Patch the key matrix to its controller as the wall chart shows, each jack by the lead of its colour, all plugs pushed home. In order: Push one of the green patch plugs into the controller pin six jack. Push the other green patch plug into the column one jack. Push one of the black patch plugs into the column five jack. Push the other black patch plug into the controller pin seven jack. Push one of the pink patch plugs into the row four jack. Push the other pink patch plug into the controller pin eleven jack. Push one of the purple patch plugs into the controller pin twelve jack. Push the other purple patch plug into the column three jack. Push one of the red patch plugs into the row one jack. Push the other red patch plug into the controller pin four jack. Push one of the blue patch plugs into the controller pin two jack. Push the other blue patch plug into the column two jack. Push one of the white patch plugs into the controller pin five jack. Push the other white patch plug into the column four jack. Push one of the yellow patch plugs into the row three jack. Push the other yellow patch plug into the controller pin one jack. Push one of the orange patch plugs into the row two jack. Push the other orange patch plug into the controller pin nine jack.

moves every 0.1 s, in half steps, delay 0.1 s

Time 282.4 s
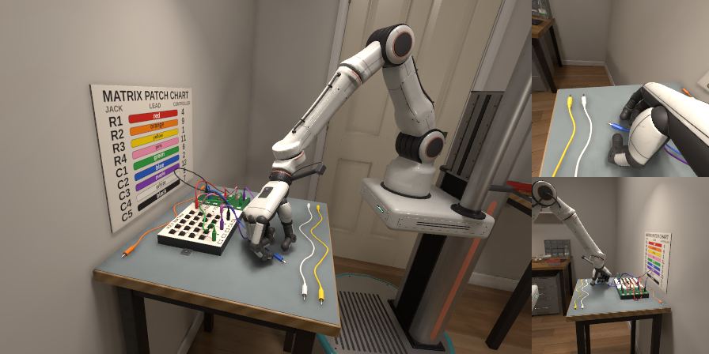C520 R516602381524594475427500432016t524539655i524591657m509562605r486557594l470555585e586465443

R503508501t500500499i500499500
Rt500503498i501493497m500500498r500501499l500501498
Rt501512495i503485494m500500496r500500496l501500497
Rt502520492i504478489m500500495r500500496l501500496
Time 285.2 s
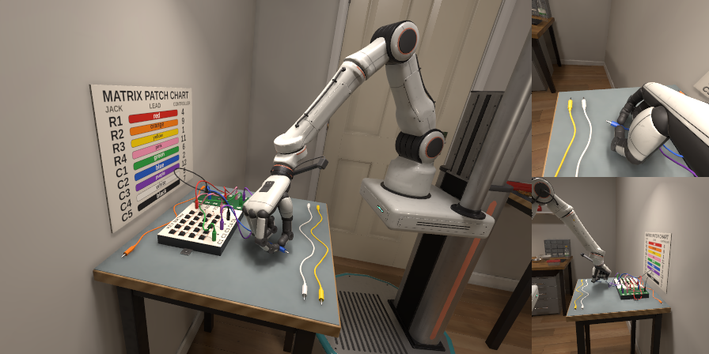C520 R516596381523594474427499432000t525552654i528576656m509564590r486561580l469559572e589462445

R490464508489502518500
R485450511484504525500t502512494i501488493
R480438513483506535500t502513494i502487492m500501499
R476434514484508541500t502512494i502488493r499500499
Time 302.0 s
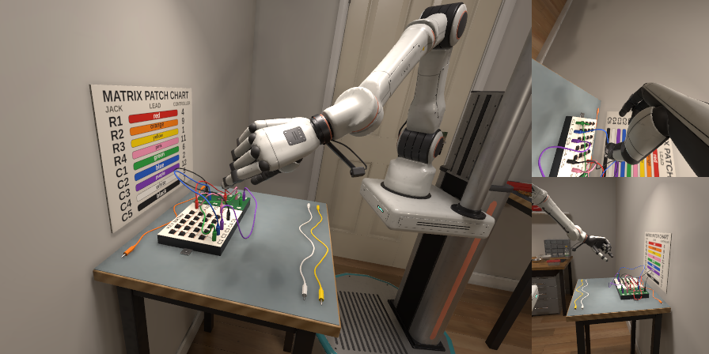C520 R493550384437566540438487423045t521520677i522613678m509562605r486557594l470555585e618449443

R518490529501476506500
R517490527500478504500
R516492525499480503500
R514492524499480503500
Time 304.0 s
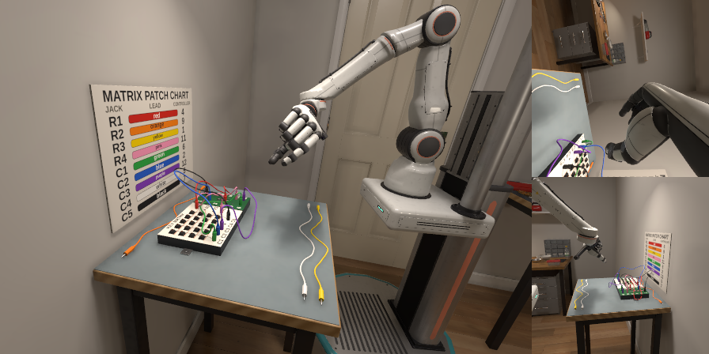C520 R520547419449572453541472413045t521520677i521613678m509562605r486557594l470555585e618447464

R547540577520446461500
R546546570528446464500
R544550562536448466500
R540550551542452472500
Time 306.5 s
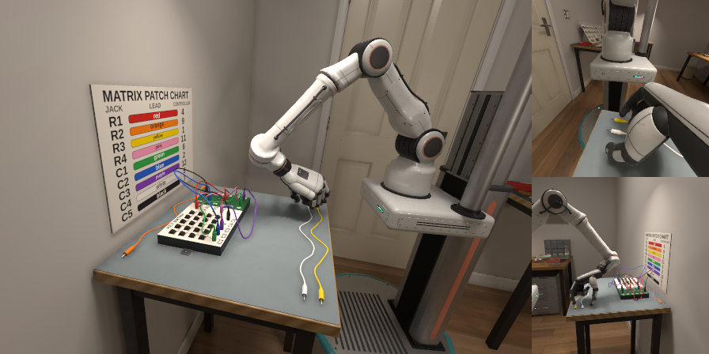C520 R551596458523586545595491469034t523527669i522603663m509562605r486557594l470555585e575474448

R505518502t499502491i502490493
R504518503t500504492i501490498
R504518503500502500500t502510495i501493500
R504518503t502511496i500495500
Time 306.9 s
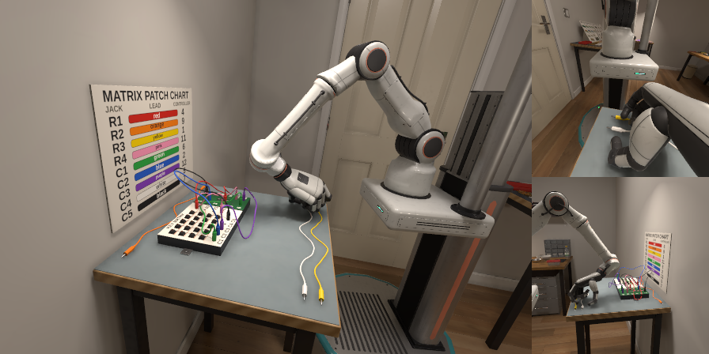C520 R551600458523586545595491469023t522532657i524592656m509561605r486557594l470555585e573476448

R503514501i501495500
R503510501
Ri500498500
Rt500501500
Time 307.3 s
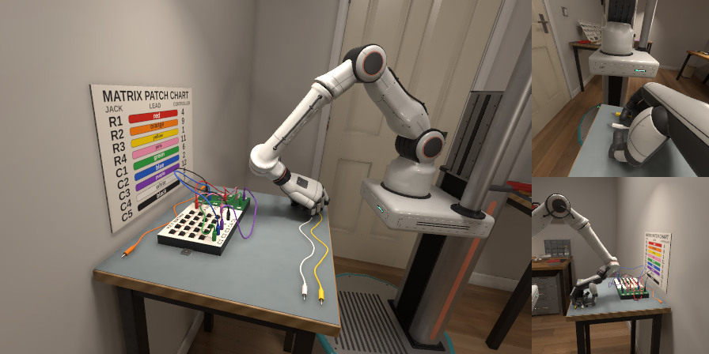C520 R551603458524586545594491468011t525542654i525587656m509561605r486557594l470555585e572477448

Rt500502500
Rt500504500
Rt500503499i500497499r500500499l501500499
Rt501510496i502489496m500500496r500500496l501501497
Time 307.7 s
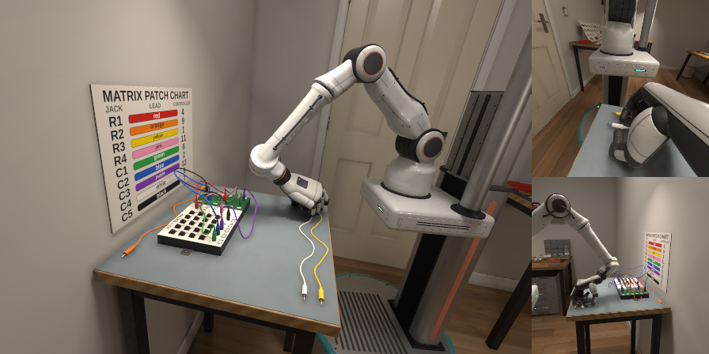C520 R551603458524586545594491468007t525545654i525586656m509561605r486557594l470555585e572477448

Rt502518492i504482491m500500495l501501496
Rt502522490i504479489m500500495r500500496l501501496
Rt501517493i502484492m500500495r500500496l501501496
Rt501514494i501487495m500500496r500500496
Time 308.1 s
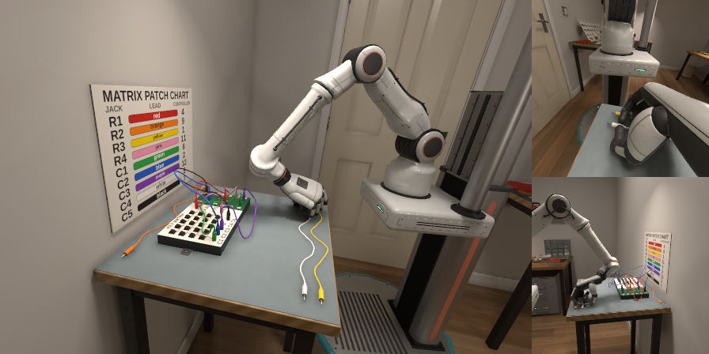C520 R551603458524586545594491468000t526551653i528578653m509561599r486557589l470556580e572477448

Rt501512494i499493498m500500496r500500496l500501497
Rt501515491i497492497m500500496r499501496l500500497
Rt503517490i501489495m500500496r499501496l500501497
R501498502t503519488i502486492m500500496r500501496l500501497
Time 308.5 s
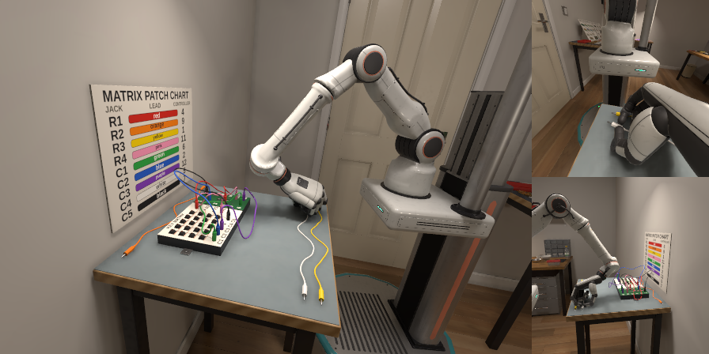C520 R551603458523586545594491468000t525551654i527577654m509562593r486558584l470558575e572477448

R501492502t503520488i503484490m500501497r500501497l500501497
R503478501t503523488i501479488r500501497l500501498
R503468501t503523488m500502498r499502498
R503468501
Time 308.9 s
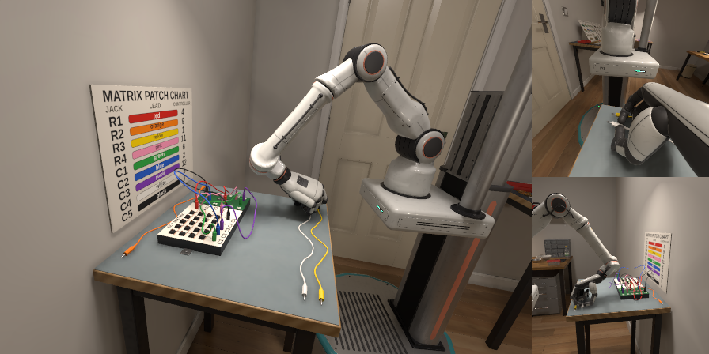C520 R551600458523586545594491468000t525553653i526577655m509562590r486559580l469559573e574475448

R501474502
R501486502500500500500
R501494502
hold
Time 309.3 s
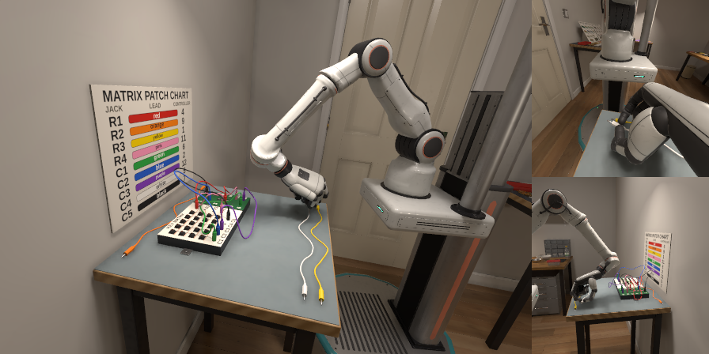C520 R551595458523586545594491468000t525553654i526576655m509564589r486560580l469559572e576473449

hold
R496490500497502502500
R486478499490506503500
R472460495483510507500
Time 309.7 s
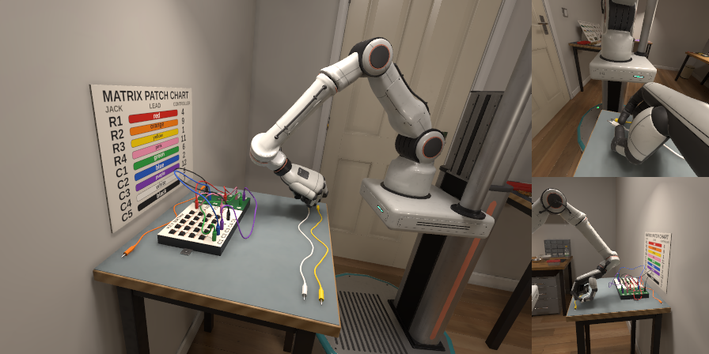C520 R549592458523589540594491466000t525553654i526576655m509564589r486560580l469559572e576472450

R459444493476516511500
R447430491469520515500
R438426491464522518500
R432428490461524520500
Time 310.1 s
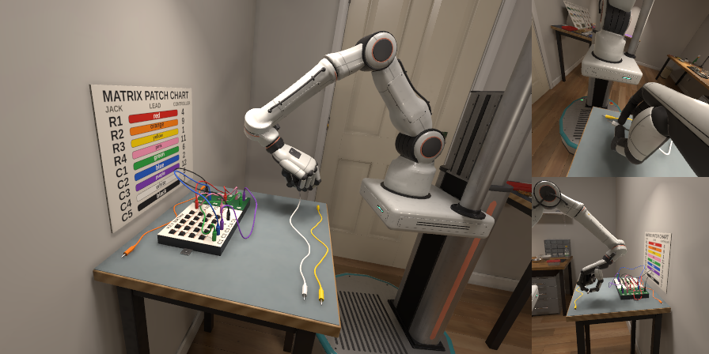C520 R538580454517597518590493456000t525553654i526576655m509564589r486560580l469559572e582466457

R431430488460526522500
R430436486460526527500
R429442487461526529500
R430450486461526529500
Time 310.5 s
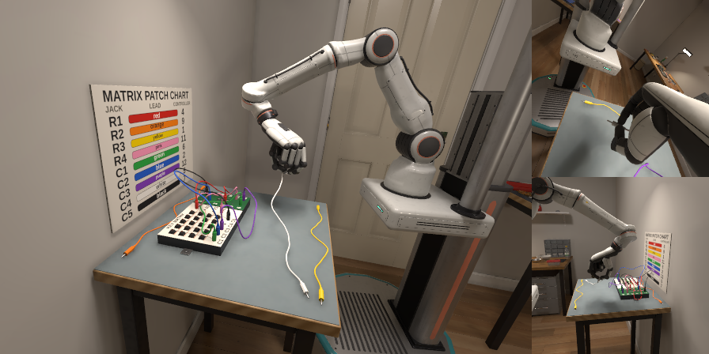C520 R519564449495599484580494440000t525553654i526576655m509564589r486560580l469559572e586462465

R430456486463526532500
R432464485466524533500
R432470485467524535500
R431478483466526537500
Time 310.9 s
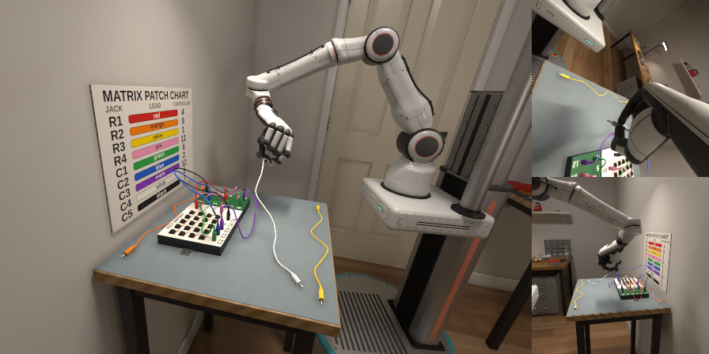C520 R504557445471589465570494429000t525553654i526576655m509564589r486560580l469559572e589461470

R433484482467526539500
R435492481471526539500
R436502483474526540500
R441512485476522539500
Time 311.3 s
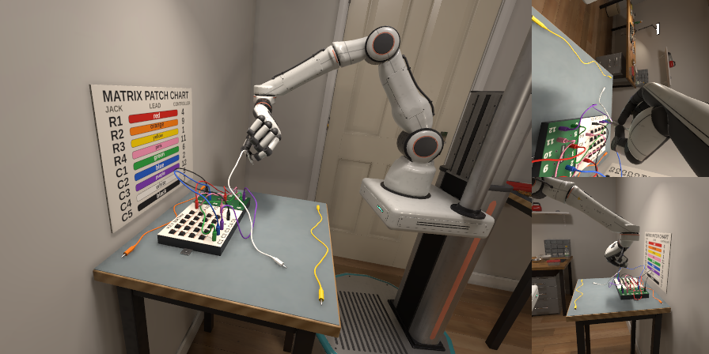C520 R487554440441567455557496418000t525553654i526576655m509564589r486560580l469559572e591460472

R451524486480520534500
R465538490487516526500
R480544493493510516500
R492546498496504509500
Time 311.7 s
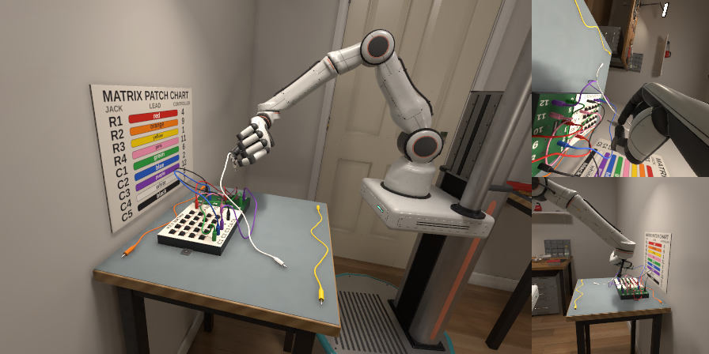C520 R478560438425550456549496413000t525553654i526576655m509564589r486560580l469559572e587463473

R500544500
R503532501
R503518501
R503506501
